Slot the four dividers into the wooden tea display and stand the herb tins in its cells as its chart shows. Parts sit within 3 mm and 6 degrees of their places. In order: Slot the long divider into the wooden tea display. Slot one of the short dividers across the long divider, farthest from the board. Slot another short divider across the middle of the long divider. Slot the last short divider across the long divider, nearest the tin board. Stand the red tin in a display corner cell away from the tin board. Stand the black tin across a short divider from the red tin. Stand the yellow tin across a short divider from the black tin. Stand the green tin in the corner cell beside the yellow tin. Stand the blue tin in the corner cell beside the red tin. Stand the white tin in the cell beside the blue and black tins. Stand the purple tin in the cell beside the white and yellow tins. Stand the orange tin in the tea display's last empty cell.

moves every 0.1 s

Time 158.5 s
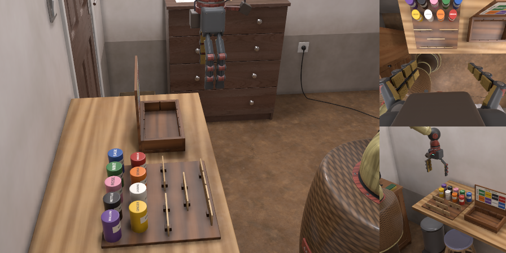C533 R512614482500600500487500599132e585491431

R501498499
B499497500
B496490500
R502499500 B493481500
B490471500
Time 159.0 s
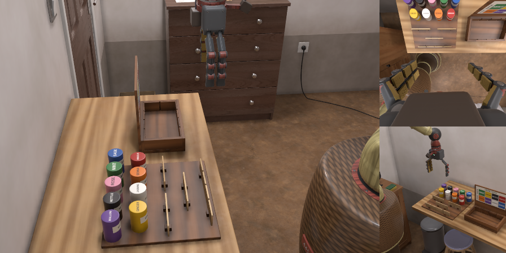C533 R513614486500600501487499599132e586491435

B487464500
B484458500
B483455500
B484454501
B484456501
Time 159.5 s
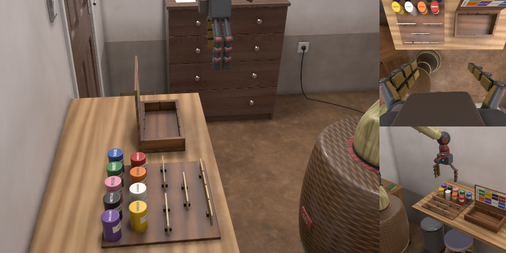C533 R518614511500600500487500599132e591491457

B485460500
B488467500
B491475500
B494484500
hold
